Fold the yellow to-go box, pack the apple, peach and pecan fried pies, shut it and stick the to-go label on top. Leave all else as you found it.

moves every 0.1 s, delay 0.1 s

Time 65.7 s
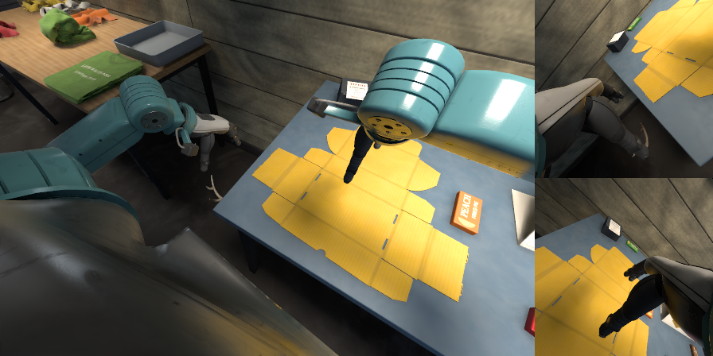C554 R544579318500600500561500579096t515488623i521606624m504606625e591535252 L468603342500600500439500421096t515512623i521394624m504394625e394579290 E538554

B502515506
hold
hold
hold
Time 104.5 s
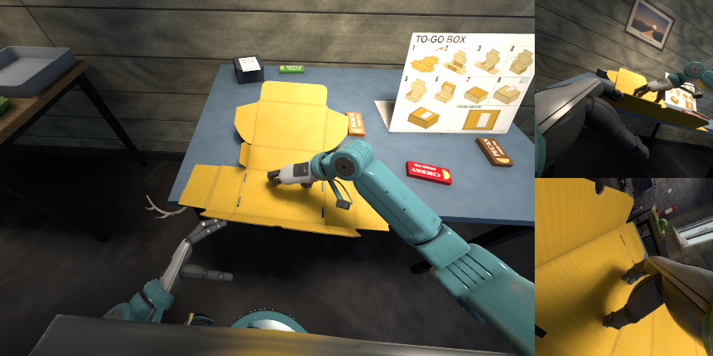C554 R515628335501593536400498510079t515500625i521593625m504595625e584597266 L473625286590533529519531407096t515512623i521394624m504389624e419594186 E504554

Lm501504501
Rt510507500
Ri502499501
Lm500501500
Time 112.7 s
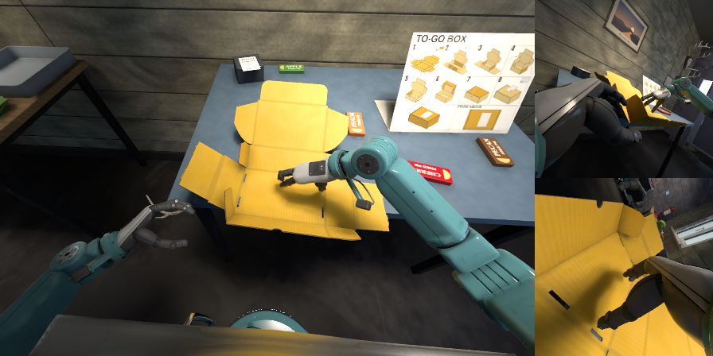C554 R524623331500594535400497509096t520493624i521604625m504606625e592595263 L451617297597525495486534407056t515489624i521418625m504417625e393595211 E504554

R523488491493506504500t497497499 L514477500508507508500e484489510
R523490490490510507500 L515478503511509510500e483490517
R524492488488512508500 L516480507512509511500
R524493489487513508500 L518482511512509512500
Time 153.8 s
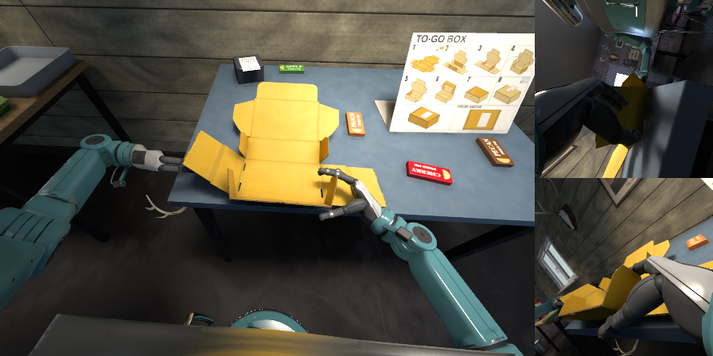C554 R534616320401512511508479597096t515486622i521607623m504608625e592607222 L442619342575559529435559548055t515488625i521418625m504418625e400586277 E504554

hold
hold
hold
L484495500t500505500i500495500m500495500
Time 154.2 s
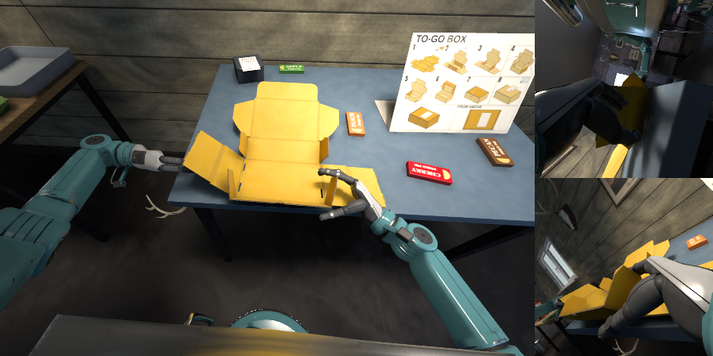C554 R534616320401512511509479597096t515486622i521607623m504608625e592606222 L442619342575559529435559548055t515488625i521418625m504418625e400586277 E504554

L469487500t500511500i500489500m500489500
L471474501t500516500i500485500m500485500
L485463501t500514500i500487500m500486500
L504457501500501500500i500492500
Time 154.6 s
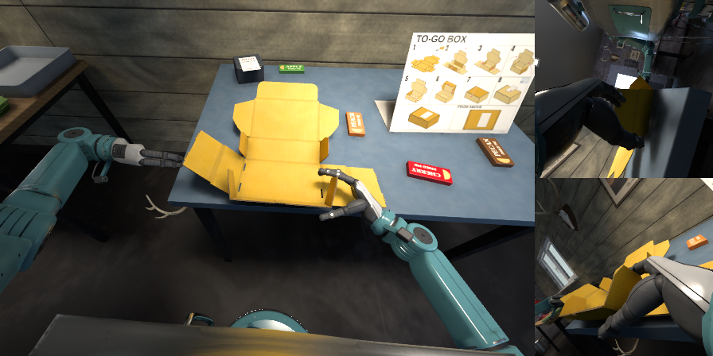C554 R534616320401512511508479597096t515486622i521607623m504608625e592606222 L432611342575559529435559548081t515501625i521405625m504406625e397582278 E504554

L520457501499500501500
L532462498498497505500e487498488
L539469494496494510500
L544481491496493513500
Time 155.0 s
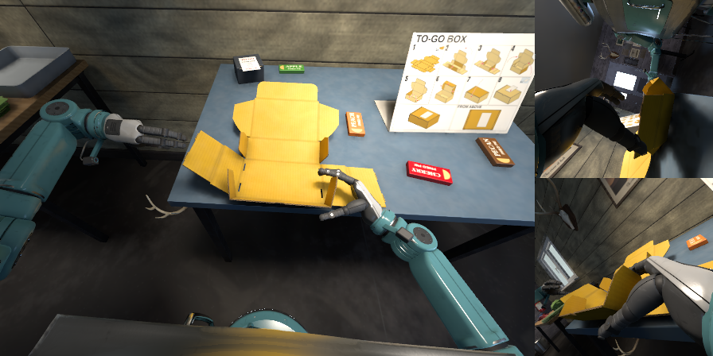C554 R534616320401512511508479597096t515486622i521607623m504608625e592606222 L441594342571564529430556545092t515507625i521400625m504400625e391581274 E504554

L548491490496492513500
L550497490495492513500
L551497490495492513500
L551497490496493513500
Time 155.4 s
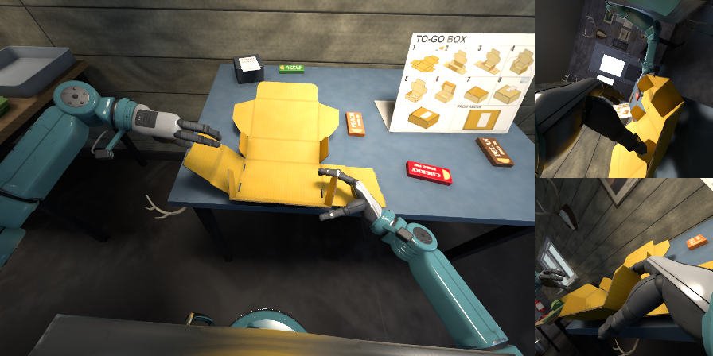C554 R534616320401512511508479597096t515486622i521607623m504608625e592606222 L461591338553579531416543532092t515507625i521400625m504399625e389580271 E504554

L551498490496493513500
L551503490495492513500
L550508490495492513500
L546516490496492513500
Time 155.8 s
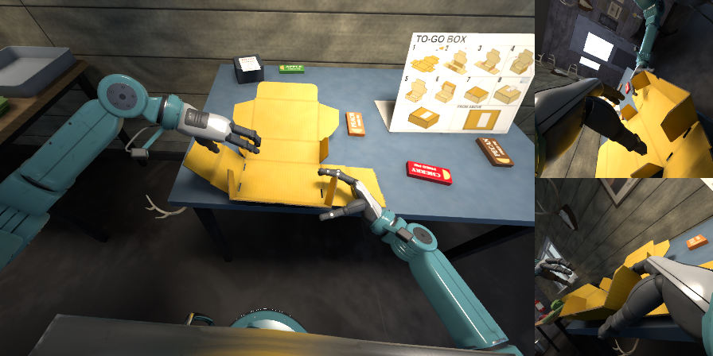C554 R534616320401512511508479597096t515486622i521607623m504608625e592606222 L482592334532590530406527520092t515507625i521400625m504399625e395578280 E504554

L542524490496493513500
L537530491496493514500
L532535492496493513500
L521540494497494509500
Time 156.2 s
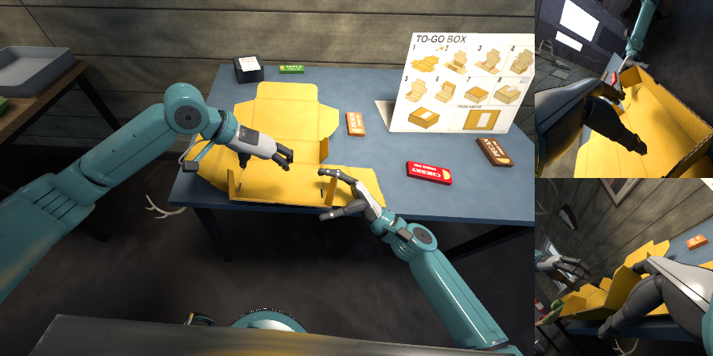C554 R534616320401512511508479597096t515486622i521607623m504608625e592606222 L498603330510596526401509508092t515507625i521400625m504399625e408579289 E504554

R501500500 L511543496498497505500
R506500500 L504540498
R513500501 L501534498
R523499500 L500527497
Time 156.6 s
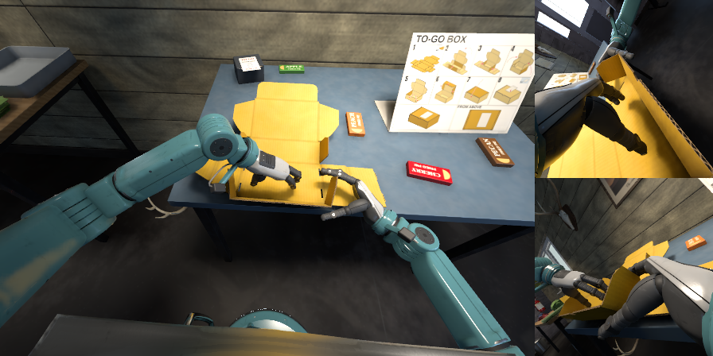C554 R536616320401512511509479597096t515486622i521607623m504608625e592606222 L502620328503597524400502504092t515507625i521400625m504399625e416585288 E504554

R529497500t500498499i500502499m500502499 L499520496
R525495502497498500500t500491495i500508495m500508495 L499514495
R517492505493497500500t500488493i500513491m500512492 L499509493
R512490510491496500500t500485490i500514490m500517488 L499505491
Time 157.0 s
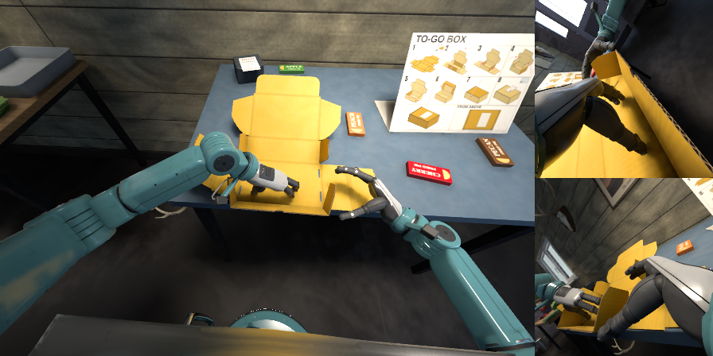C554 R546614320401512509507482598096t515481620i521612621m504613622e597604222 L502628326503597524400502504092t515507625i521400625m504399625e415588284 E504554

R510490514491496500500t498487490i500515488m500511491 L499501490
R508491518491496500500t500490491m500510492 L499500489
R505494520491496500500i500506495 L499500487500499500500
R502496522491497499500 L499500485
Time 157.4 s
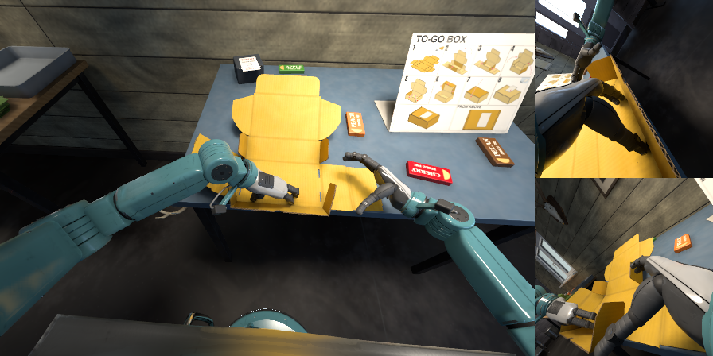C554 R550610326401513501501495600096t515465608i521628608m504628611e605598230 L501628322503597524400502504092t515507625i521400625m504399625e413590282 E504554

R500497522491497499500e508488528 L500500483500499500500
R499498522491497500500e505489529 L500500482500499500500
R498499521491496500500 L499500482500499500500
R497500519491496499500 L499501485500499500500
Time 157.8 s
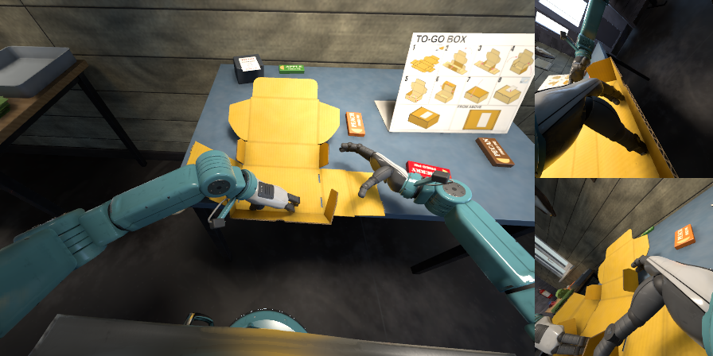C554 R550609336401513495496509600096t515464607i521629607m504630609e607594242 L501628315503597524400502502092t515507625i521400625m504399625e411592279 E504554

R497500517492497499500 L500501487
R497501516492497500500 L500500491500499500500
R497500514492497500500 L500500495t501499500i501503500m500503500
R498500508494498499500 L500499503t501495501i500504501m500502500
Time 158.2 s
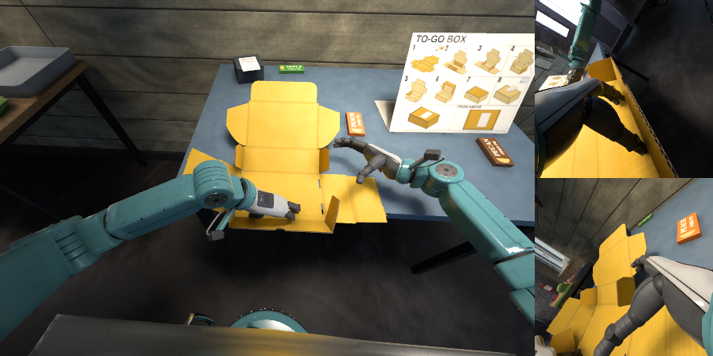C554 R548609342401511487490521597096t515464607i521629607m504630609e606591253 L501628310503597525400503501092t514507625i521400625m504399625e410593276 E504554

R500500503498499499500 L500496512t501480503i500514502m500507500
R501500500 L500494524500501500500t501465501i499523502m500512500
L501494533501502499500t501464498i499523500m500513500
L499497539502503499500t500516497i500490498m500501500
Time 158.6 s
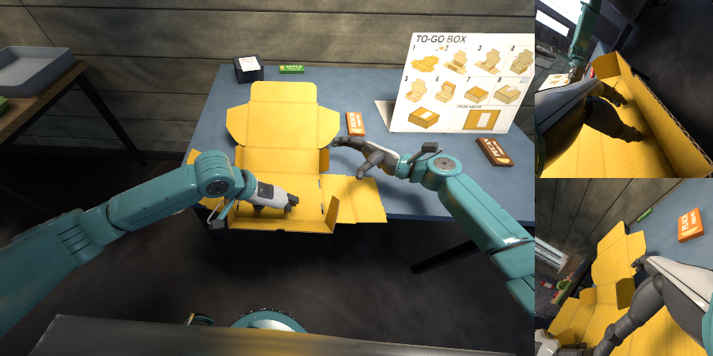C554 R548609344402512485489524596096t515464607i521629607m504630609e605589256 L501627317503597524400502502053t515482627i520418628m504409625e411591279 E504554

L497500540502503499500t499523498i501487498m500501500
L495503535501503499500t499518498i501493498m500505500
L495505527501503499500t500498498i500506499m500505500
L497512515t500493499i500504500m500505500
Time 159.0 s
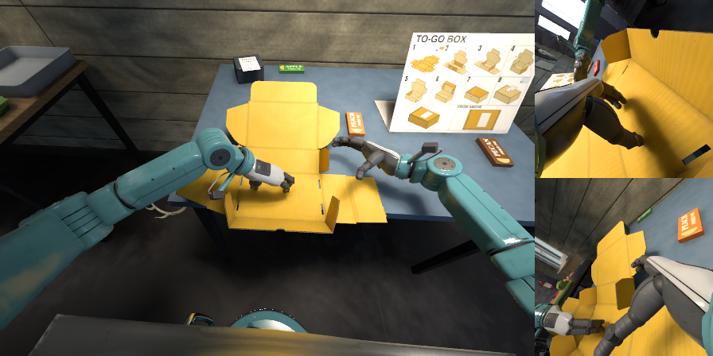C554 R548609344402512486489524596096t515464607i521629607m504630609e605589256 L500627332505596526400504506066t515495625i521412625m504415625e414587285 E504554

L499516505501500500500i500504500
L499515500t501487500i500508500m500505499
L500499501499500499500t502474497i500517498m500509498
Lt504462493i500523496m500512497
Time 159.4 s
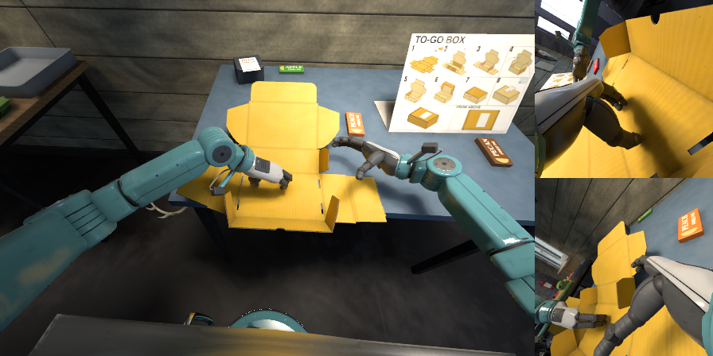C554 R548609344402512486489524596096t515464607i521629607m504630609e605590257 L500629335505596528400503507058t514491624i521417625m504419625e415587286 E504554

Lt503469492i500519496m500509498
Lt502484495i500509498m500504499
Lt500497499i500502500m500501500
L500502500t498528508i500483504m500493503
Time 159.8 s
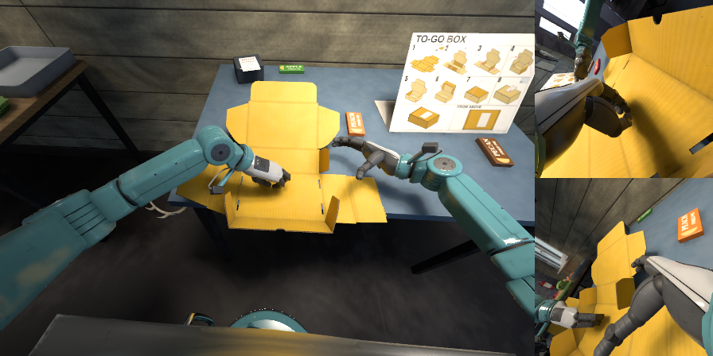C554 R548609344402512486489524596096t515464607i521629607m504630609e605589256 L500628335506596527400505507005t518455617i521440622m504429623e415587286 E504554

R500500501 L499508499501501500500t498534507i500478503m500488502
R500500501 L499512498t498528505i500482502m500490502
L497513498500500502500t500520501i500489500
R499501502 Lt501520501i500494500
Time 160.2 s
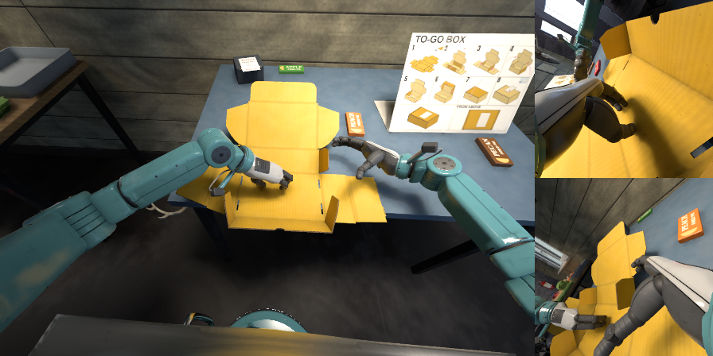C554 R548609344402512486489524596096t515464607i521629607m504630609e605590257 L500629335507596528400505508040t513474623i521420625m504419625e415588286 E504554

Lt503522502
Lt504522502i501495501
Lt505522501
Lt506523501
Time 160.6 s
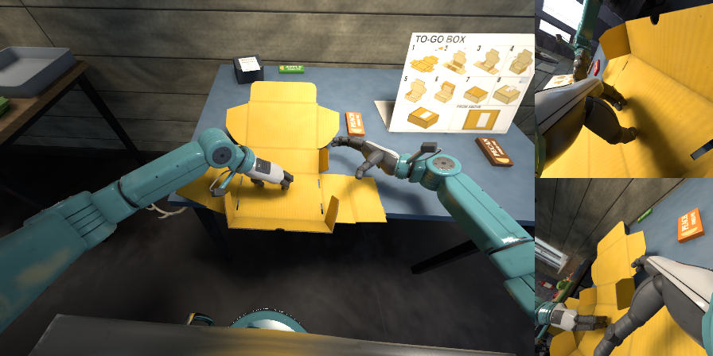C554 R548609344402512486489524596096t515464607i521629607m504630609e605590257 L500629335507596528400505508049t512481623i521416625m504418625e415587286 E504554

R499500502 Lt507522500i501499500
Lt508520500i501500500
Lt508520499
Lt509517499i500501500
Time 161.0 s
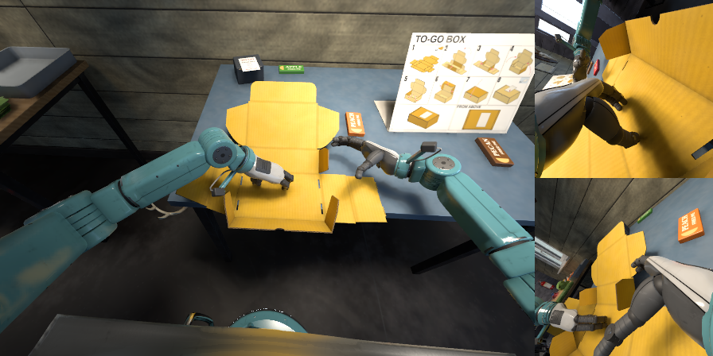C554 R548609345402512486489524596096t515464607i521629607m504630609e605590257 L500629335506596529400504508059t512491624i522415625m504418625e415587286 E504554

Lt510513499
Lt510508500i500503500
R491501503 Lt511506500
R478502505500499500500 Lt511504500i500504500
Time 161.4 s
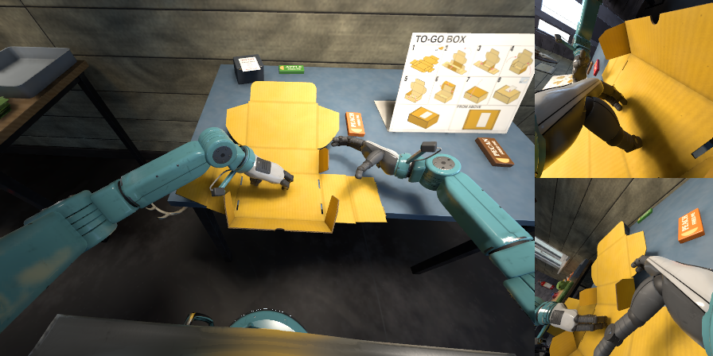C554 R548609345402512486489524596096t515464607i521629607m504630609e605590257 L500629335506596529400504508065t512497624i521415625m504418625e415587286 E504554

R471504503 Lt511503500
R473506498500499500500 Lt512501500i500505500
R482502492 Lt512500500
R492493487 Lt512499500i500505500
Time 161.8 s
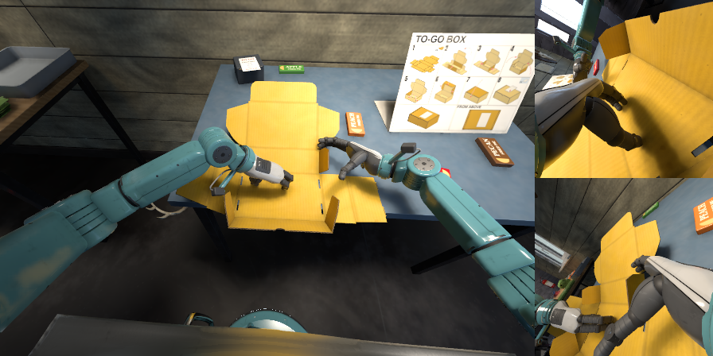C554 R537611344402512484487524596096t515464607i521629607m504630609e601592258 L500629335506596529400504508064t513496624i521415625m504418625e415587286 E504554

R497488483 Lt512498501i500506500
R499489482 Lt512497501
R499492481501500500500 Lt512496501i499506500
R499495479502499501500 Lt512495501
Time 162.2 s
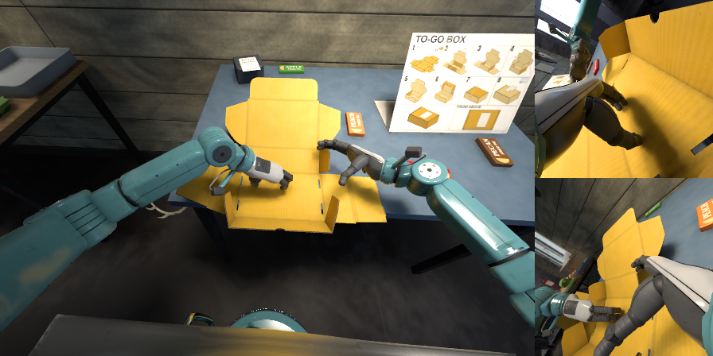C554 R536606337402512485488524596096t515464607i521629607m504631609e606591253 L500629335506596529400503508061t514494624i521418625m504418625e415587286 E504554

R499499478505499501500 Lt512494500
R499504477509500501500m499498500 Lt512494500
R500508479511499502500e498510477 Lt512493500
R501509484510497502500e494510484 Lt512492500i501503500
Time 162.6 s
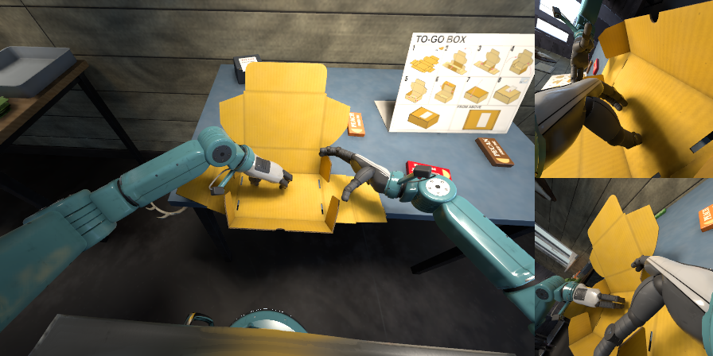C554 R535606327402513486487513598096t515464607i521629607m505631608e609592243 L500629335505596529400503508059t514493624i520419625m504418625e415587286 E504554

R502510488509496502500m498498501
R502510489508496502500 Lt513491500i501502500
R501512488511497501500 Lt512490500
R500515487515499500500 Lt512490500
